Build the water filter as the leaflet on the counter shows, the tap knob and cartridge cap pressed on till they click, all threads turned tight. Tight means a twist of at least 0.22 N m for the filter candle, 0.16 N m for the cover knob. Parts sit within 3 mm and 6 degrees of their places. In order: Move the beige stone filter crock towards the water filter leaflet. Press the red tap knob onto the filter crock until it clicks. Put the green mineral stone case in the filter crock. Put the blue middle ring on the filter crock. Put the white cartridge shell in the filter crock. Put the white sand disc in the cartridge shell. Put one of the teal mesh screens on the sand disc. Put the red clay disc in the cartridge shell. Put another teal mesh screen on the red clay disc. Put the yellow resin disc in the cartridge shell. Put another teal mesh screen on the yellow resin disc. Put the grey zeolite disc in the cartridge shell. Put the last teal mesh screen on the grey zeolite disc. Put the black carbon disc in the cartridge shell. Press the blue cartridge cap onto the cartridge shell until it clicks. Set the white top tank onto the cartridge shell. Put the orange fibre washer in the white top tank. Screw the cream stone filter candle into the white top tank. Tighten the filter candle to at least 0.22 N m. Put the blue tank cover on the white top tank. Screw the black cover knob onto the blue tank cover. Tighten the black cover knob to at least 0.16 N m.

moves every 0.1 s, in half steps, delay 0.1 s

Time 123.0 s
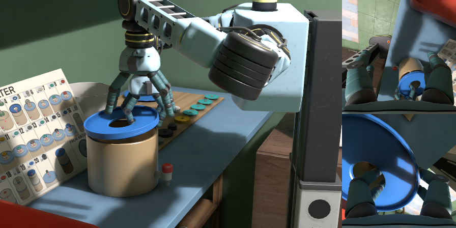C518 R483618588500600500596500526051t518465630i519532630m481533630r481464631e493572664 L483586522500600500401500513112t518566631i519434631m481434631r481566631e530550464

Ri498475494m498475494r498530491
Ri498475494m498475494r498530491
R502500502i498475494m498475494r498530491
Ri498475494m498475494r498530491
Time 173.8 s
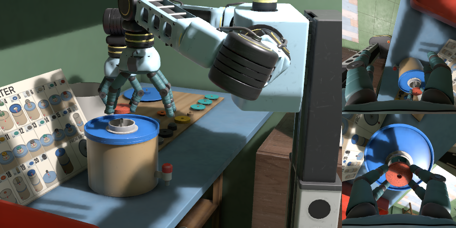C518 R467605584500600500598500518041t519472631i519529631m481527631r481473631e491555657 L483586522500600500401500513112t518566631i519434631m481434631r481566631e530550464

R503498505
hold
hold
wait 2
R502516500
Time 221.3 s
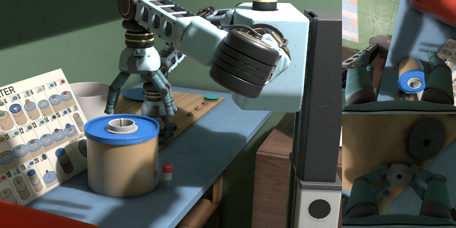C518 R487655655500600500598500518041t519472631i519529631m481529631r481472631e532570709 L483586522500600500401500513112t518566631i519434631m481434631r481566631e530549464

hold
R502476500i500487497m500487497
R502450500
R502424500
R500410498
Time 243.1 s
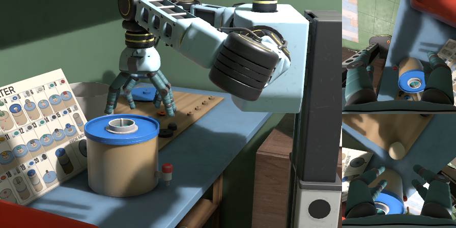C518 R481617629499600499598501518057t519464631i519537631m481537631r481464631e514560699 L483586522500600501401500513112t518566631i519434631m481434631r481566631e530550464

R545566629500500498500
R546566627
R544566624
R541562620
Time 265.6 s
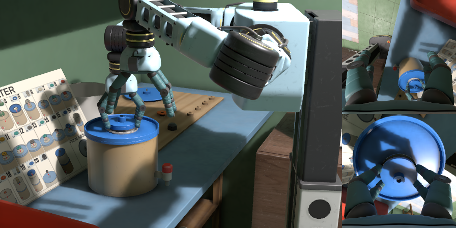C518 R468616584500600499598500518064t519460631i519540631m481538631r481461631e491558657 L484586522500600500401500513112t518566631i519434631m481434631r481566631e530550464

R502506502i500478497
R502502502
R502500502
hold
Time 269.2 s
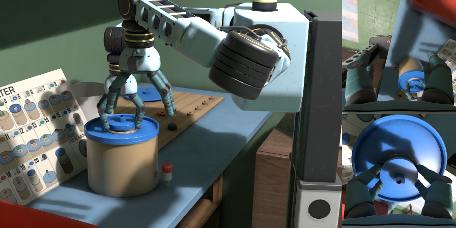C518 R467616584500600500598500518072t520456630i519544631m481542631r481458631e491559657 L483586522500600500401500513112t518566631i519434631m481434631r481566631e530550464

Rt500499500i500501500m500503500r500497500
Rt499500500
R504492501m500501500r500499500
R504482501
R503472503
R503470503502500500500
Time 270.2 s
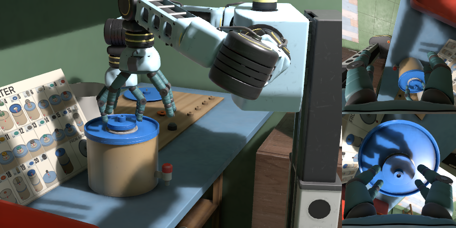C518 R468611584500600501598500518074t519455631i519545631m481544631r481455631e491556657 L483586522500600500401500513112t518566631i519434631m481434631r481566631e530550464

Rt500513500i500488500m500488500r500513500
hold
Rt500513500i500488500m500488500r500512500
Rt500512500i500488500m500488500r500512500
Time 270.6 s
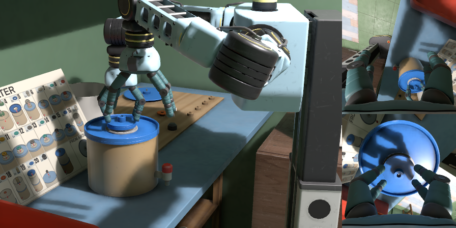C518 R468611584500600501598500518054t519466631i519536631m481535631r481465631e491556657 L483586522500600500401500513112t518566631i519434631m481434631r481566631e530550464

Rt500505500i500489500m500490500r500505500
Rt500504500i500495500m500495500r500505500
Rt500500501i500498500m500499500r500501500
Rt500509498i500488497m500488497r500514497
Rt500502500i500497500m500498500r500503500
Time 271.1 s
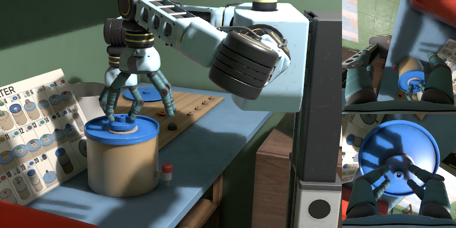C518 R468611584500600501598500518037t519474631i519527631m481526631r481473631e491556657 L483586522500600500401500513112t518566631i519434631m481434631r481566631e530550464

Rt500511497i500483495m500483495r500516495
R503504503t500497501i500503501m500503501r500497501
R503510503t500497501m500504501
R503512503
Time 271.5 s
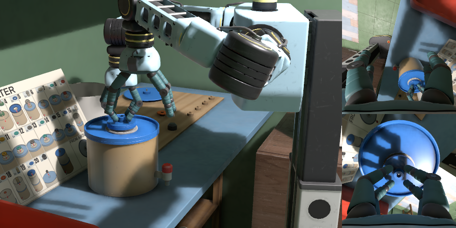C518 R468611584500600501598500518019t519481629i519516629m481516629r481483629e491556657 L483586522500600500401500513112t518566631i519434631m481434631r481566631e530550464

hold
R502504500m500503501
Ri500503501m500504501r500497501
hold
Rm500505501r500496501
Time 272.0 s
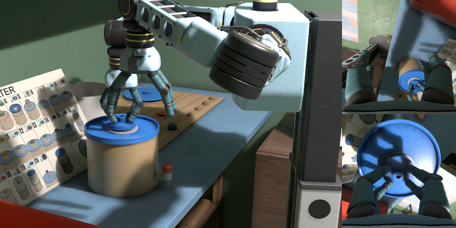C518 R468612584500600501598500518029t519477631i519522631m481522630r481478630e491557657 L483586522500600500401500513112t518566631i519434631m481434631r481566631e530550464

R502506502i500504500
R502512502t500498500m500505501r500495501
R502516502t499498501i500504501
R502522502m500505502r500495502
R502524502m500506502r500495502
R502522502r500494502
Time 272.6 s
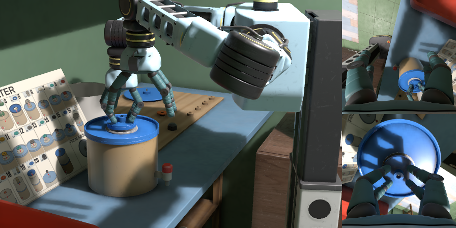C518 R468612584500600500598500517031t519477631i519523631m481522630r481478630e491557657 L484586522500600500401500513112t518566631i519434631m481434631r481566631e530549464

R502518502t500498501i500504501
R502512502m500507502
R502506502r500494502
R502504502m500508503r500493502
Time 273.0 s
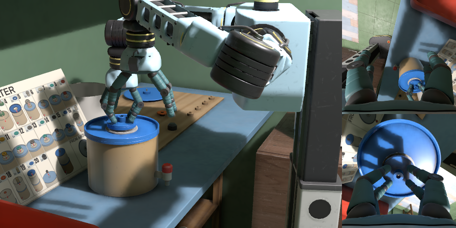C518 R468612584499600500598501517031t519476631i519523631m481522630r481477631e491557657 L484586522500600500401500513112t518566631i519434631m481434631r481566631e529549464

Rt499497501i500504501m500508502
Ri500503501
Ri500499500r500493501
Rt500498500i500498500
hold
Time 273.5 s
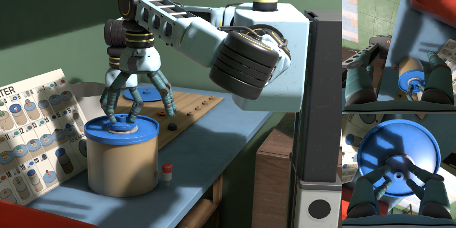C518 R468612584500600500598500517036t518475632i519527632m481525631r481475632e491557657 L483586522500600500401500513112t518566631i519434631m481434631r481566631e530550464

R502496500i500498500
R502482500i500498499
R502476500t501501500r500496501
R502478502t500502500m500498500r500502500
R503488503m500495499r500505499
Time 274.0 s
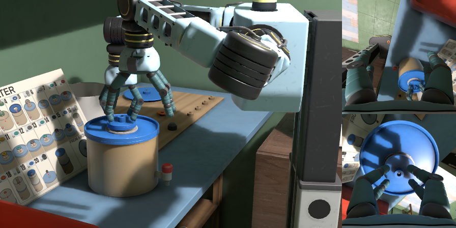C518 R467610584500600501598500518034t518474632i519524631m481530632r481470632e491556657 L483586522500600500401500513112t518566631i519434631m481434631r481566631e530550464

hold
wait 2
Rt500499500i500501501
Rt500487502i500513503m500512502r500488502
Rt500463500i500538501m500537500r500463500
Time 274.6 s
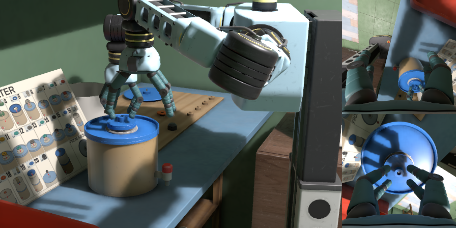C518 R467609584500600501598500518032t518476632i519524631m481525631r481475631e491555657 L483586522500600500401500513112t518566631i519434631m481434631r481566631e530550464

Rt500444489i500559489m500556490r500444490
Rt500446482i500558481m500556483r500444483
Rt501465482i500541479m500542479r500458479
Rt501482487m500523485r500477485
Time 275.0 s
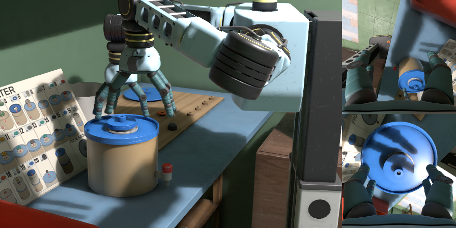C518 R468609584500600501598500518112t518424625i519573627m481572628r481429628e491555657 L483586522500600500401500513112t518566631i519434631m481434631r481566631e530550464

hold
Ri500504497
R503494503t500506504i500492505m500493504r500508505
R500474510t500513508i500487508m500487508r500513508
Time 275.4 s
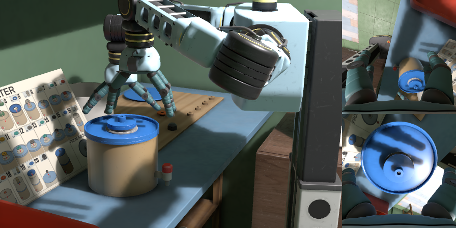C518 R468609584500600501598500518112t519410616i519591615m481594614r481406613e491555657 L483586522500600500401500513112t518566631i519434631m481434631r481566631e530550464

R497456524t500513508i500488507r500513508
R485456560t500512507i500488507m500489506r500513508
R476470597i500490507m500489507r500511508
R468486624t500504503i500495503m500490506r500505503
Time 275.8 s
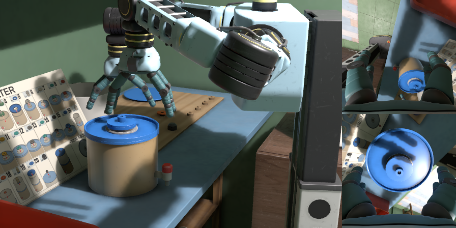C518 R467604587500600501598500518112t519423624i519580622m481582621r481419622e492553659 L483586522500600501401500513112t518566631i519434631m481434631r481566631e530550464

R465492638t500503502i500495503m500495503r500505503
R463496639t500499500m500499500
R463496637500500500500t500507503i500485506m500488505r500515506
R463496637t500501500i500500501m500500501r500501500
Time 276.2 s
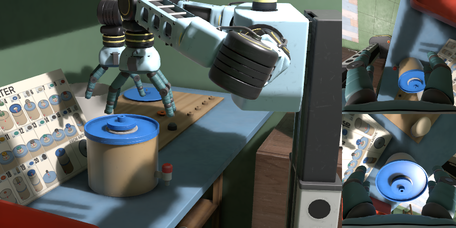C518 R461602608500600500598500518112t519427627i519573627m481574626r481426626e497553675 L483586522500600501401500513112t518566631i519434631m481434631r481566631e530550464

R465496638t500510504i500487505m500487505r500513505
R465498640t500498499i500505498m500503499r500495498
R465498640r500496499
R465500640m500506498
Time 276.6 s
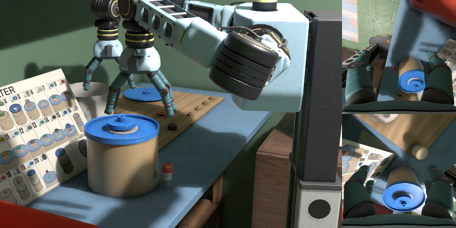C518 R454602629500600500598500518112t519433629i519565631m481566630r481435630e504555687 L483586522500600501401500513112t518566631i519434631m481434631r481566631e530550463

R461502637
R456510634
R447518628500500500500
R436526621
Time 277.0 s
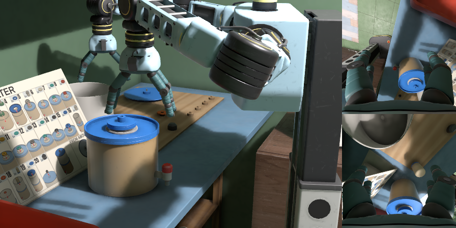C518 R448602651500600499598500518112t519428627i519571628m481572628r481429628e510556695 L483586522500600501401500513112t518566631i519434631m481434631r481566631e530550464

R425528615
R424528604
R429524591
R444518567
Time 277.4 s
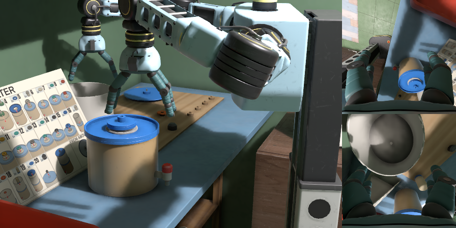C518 R436606670501600498598499518112t519428627i519572628m481572628r481429628e509558693 L483586522500600500401500513112t518566631i519434631m481434631r481566631e530550464

R463512545
R478508524
R489504512
hold
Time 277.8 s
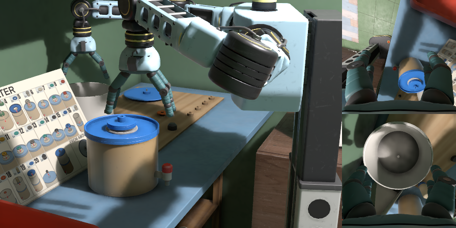C518 R429609679501600499598499518112t519428627i519572628m481572628r481429628e505558688 L483586522500600500401500513112t518566631i519434631m481434631r481566631e530550464

hold
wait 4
R502498498
hold
hold
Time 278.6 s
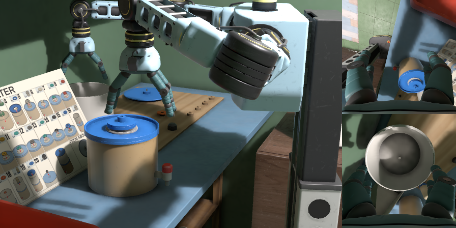C518 R428609680500600499598500518112t519428627i519572628m481572628r481429628e504558688 L483586522500600500401500513112t518566631i519434631m481434631r481566631e530550464

hold
R504518501
R506538501
R507562504502500500500
R507576506
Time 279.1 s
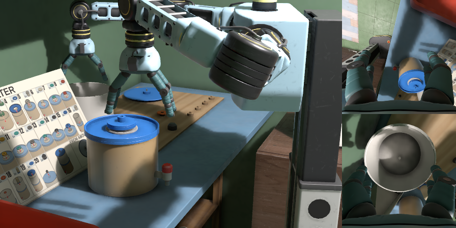C518 R428612680500600499598500518112t519428627i519572628m481572628r481429628e504559688 L483586522500600500401500513112t518566631i519434631m481434631r481566631e530550464

R505582505
R503578503
R504564501
R504548499t500493495i500507495m500507495r500493495
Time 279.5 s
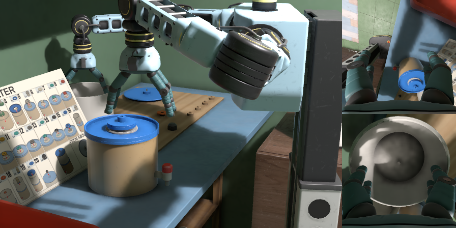C518 R428624680500600500598500518112t519428627i519572628m481572628r481429628e504564688 L483586522500600500401500513112t518566631i519434631m481434631r481566631e530550464

R504528499t500480487i500520487m500520487r500480487
Rt500478486i500522485m500522485r500478485
hold
Rt500483488i500517488m500518486r500483487
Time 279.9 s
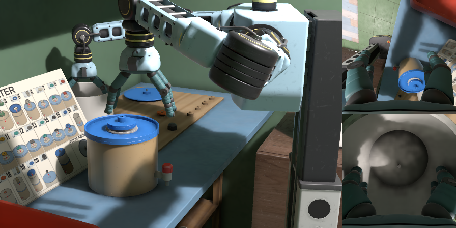C518 R428630680500600500598500518112t519420623i519580623m481579624r481421624e504567688 L483586522500600500401500513112t518566631i519434631m481434631r481566631e530550464

Rt500482484i500520484m500522482r500481484
Rt500480481i500523481m500525479r500479482
Rt500477478i500526476m500527475r500477478
Rt500475476i500528473m500529471r500474475
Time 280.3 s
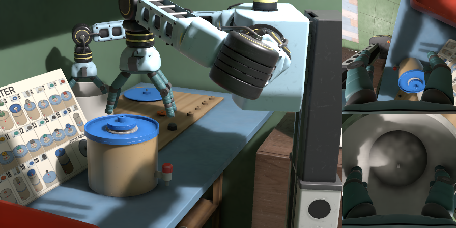C518 R429630680501600501598499517112t518419624i519578625m481578626r481420624e504567687 L483586522500600500401500513112t518566631i519434631m481434631r481566631e530550464

Rt500474472i500530469m500532467r500473472
Rt500472469i500532465m500534463r500471468
Rt500470466i500534461m500536459r500469465
Ri500536457m500538455r500468462
Ri500538454m500539451r500467459
Ri500539450m500540447r500465456
Rt500470466i500540447m500541446r500464453
Rt500469465i500540447r500463450
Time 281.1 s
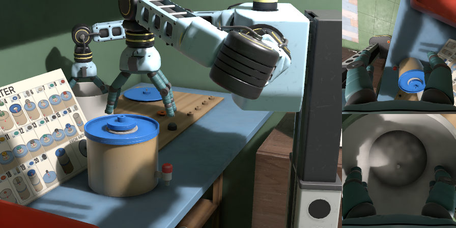C518 R429630680501600501598499517112t518419623i519578625m481577625r481419624e504567687 L483586522500600500401500513112t518566631i519434631m481434631r481566631e530550464

Rt501469464i500540447r500463448
Rt501468463
Rt501468462
Rt501468461
Rt501467461
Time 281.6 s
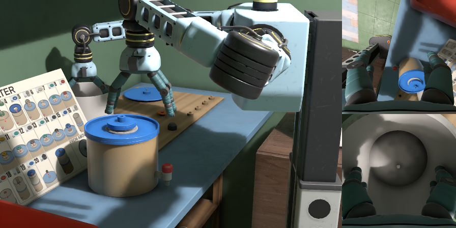C518 R428630680500600501598499517112t518419623i519578624m481578625r481419623e504567687 L483586522500600500401500513112t518566631i519434631m481434631r481566631e530550464

Rt501467460
hold
hold
Rt502467460
hold
hold
hold
hold
hold
hold
hold
hold
hold
Rt503467460
hold
hold
hold
hold
hold
hold
hold
hold
hold
hold
Rt504467460
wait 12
Rt505468461
R500500500
R502480498
R508456493t505468460e504474511
R530430476
R559416454
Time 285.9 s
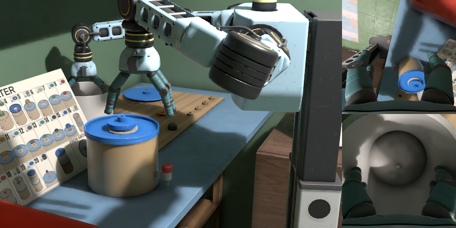C518 R428628680500600501598499518112t518418623i519578625m481577625r481418622e504566688 L483586522500600500401500513112t518566631i519434631m481434631r481566631e530550464

R584416435
R598418426
R602422420
R604426419
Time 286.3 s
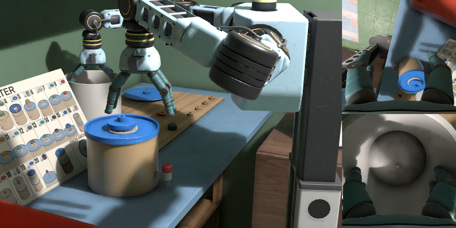C518 R439616672499600501598501517112t518417623i519577625m481576625r481418622e512560697 L484586522500600500401500513112t518566631i519434631m481434631r481566631e530550463

R604426419
R604426419t506469460
R604426419
R605426417
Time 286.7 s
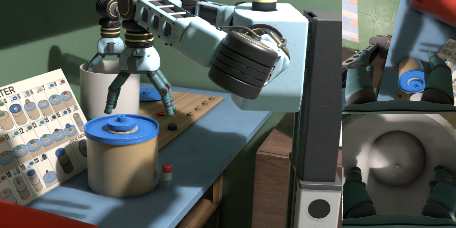C518 R455604659499600501598501517112t518417623i519577625m481576625r481418622e519556702 L483586522500600500401500513112t518566631i519434631m481434631r481566631e530550464

R596426411
R583424404
R553428391e454462459
R525434377e432458436
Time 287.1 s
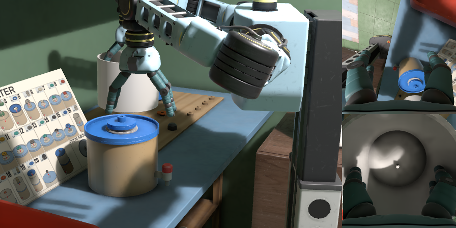C518 R470593645499600501599501517112t518417623i519577625m481576625r481418622e519553702 L483586522500600500401500513112t518566631i519434631m481434631r481566631e530550464

R503442366e421454415
R490450359498500500500
R487460356
R487468354
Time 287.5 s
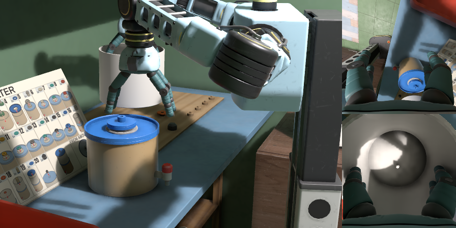C518 R472584625500600501598500517112t518417623i519577625m481576625r481418622e508546690 L483586522500600500401500513112t518566631i519434631m481434631r481566631e530549464

R487476354
R487482354
R489488366
R491492385
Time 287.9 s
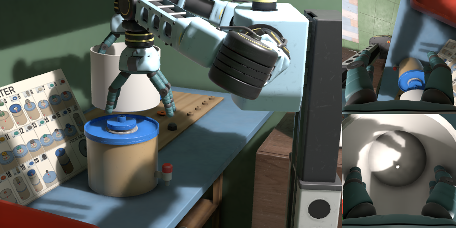C518 R470580602500600501599499517112t518417623i519577625m481576625r481418622e498541671 L483586522500600500401500513112t518566631i519434631m481434631r481566631e530549464

R494494417
R498496446
R500496471
hold
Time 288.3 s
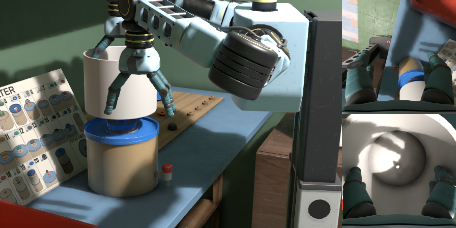C518 R468579586500600500599500517112t518417623i519577625m481576625r481418622e494540657 L483586521500600500401500513112t518566631i519434631m481434631r481566631e530549464

Rt506469460
hold
hold
hold
Rt507469460
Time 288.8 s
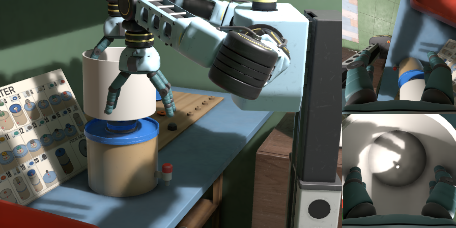C518 R468579584500600500598500517112t518417623i519577625m481576625r481418622e494540655 L483586522500600500401500513112t518566631i519434631m481434631r481566631e530550464

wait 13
R508516502
R510534502
R511552505
R507556504
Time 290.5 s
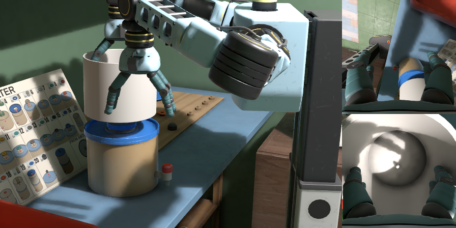C518 R468582584500600500598500517112t518417623i519577625m481576625r481418622e494541655 L483586522500600500401500513112t518566631i519434631m481434631r481566631e530550464

R505548503
R505536503
R503526503
R503520503
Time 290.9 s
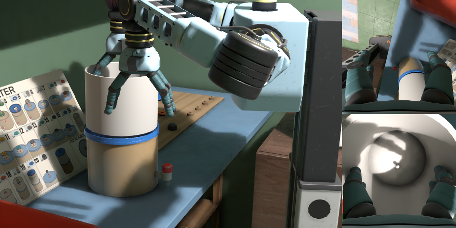C518 R469590584500600500598500517112t518417623i519577625m481576625r481418622e493544657 L483586522500600500401500513112t518566631i519434631m481434631r481566631e530550464

R503512503
hold
R503504503
hold
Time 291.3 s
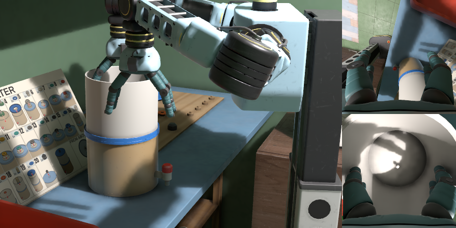C518 R469592584500600500598500517112t518417623i519577625m481576625r481418622e493546657 L483586522500600501401500513112t518566631i519434631m481434631r481566631e530549464

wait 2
Rt500490491i500516489m500517489r500489492
Rt500496497i500510495m500510494r500496498
Rt500506503i500500501m500500501r500506504
Rt500513507i500491505m500492504r500513507
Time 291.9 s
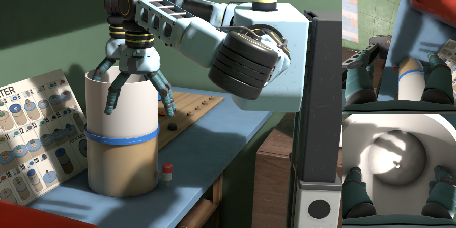C518 R469593584501600500599499517112t518418623i519578625m481577626r481419623e493546657 L483586522500600500401500513112t518566631i519434631m481434631r481566631e530549464

Rt500515508i500489505m500489505r500515508
hold
hold
Ri500497501
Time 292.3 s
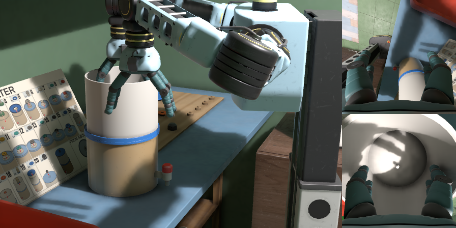C518 R469593585500600500598500517112t518432630i519569630m481569630r481431630e493546657 L483586522500600500401500513112t518566631i519434631m481434631r481566631e530550464

hold
R502484500
R503458503
R504430509t500512500i500488500m500487500r500512500
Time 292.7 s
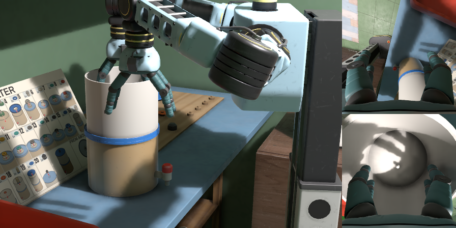C518 R469593584500600500598500517112t518433631i519566631m481566631r481434631e493546657 L483586522500600500401500513112t518566631i519434631m481434631r481566631e530550464

R507406522
R510410549t500511500i500489500m500488500r500511500
R518430584t500510499i500490499m500489499r500510499
R521460617t500511500i500489500m500488500r500510500e534488598
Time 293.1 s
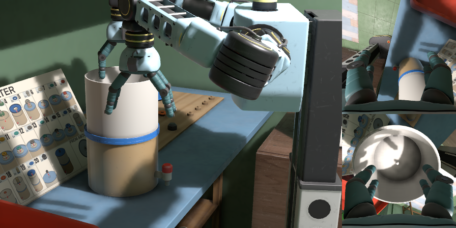C518 R470580587499600500598501517094t518445631i519555631m481555631r481445632e494540659 L483586522500600501401500513112t518566631i519434631m481434631r481566631e530549464

R525482639t500511500i500489500m500488500r500511500e550486618
R527502645t500512500i500488500m500487500r500511500e561494622
R530518644t500512500i500489500m500488500r500511500
R528534639t500512500i500489500m500488500r500511500
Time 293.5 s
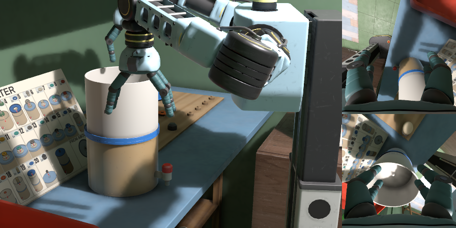C518 R472576607499600499598501517070t518458631i519544631m481542631r481456632e501538676 L483586522500600501401500513112t518566631i519434631m481434631r481566631e530550464

R527552635t500511500i500488500m500489500r500511500
R526564633t500505500i500490500m500495500r500511500
R526572631t500504500i500495500m500495500r500505500
R526574631t500501500i500499500m500499500
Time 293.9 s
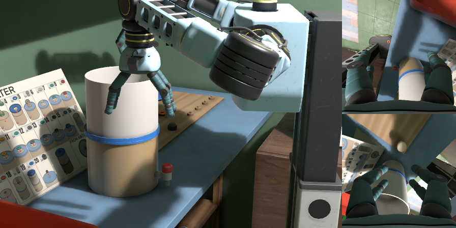C518 R476582628499600499598501517044t518471631i519531631m481530631r481468632e513544694 L483586522500600501401500513112t518566631i519434631m481434631r481566631e530550464

R527574629t500508498i500491498m500490498r500509498
R527574627t500501500i500498500m500499500r500502500
R525574626t500507498i500488497m500489497r500512497
R525576626t500497501i500502501m500502501r500498501
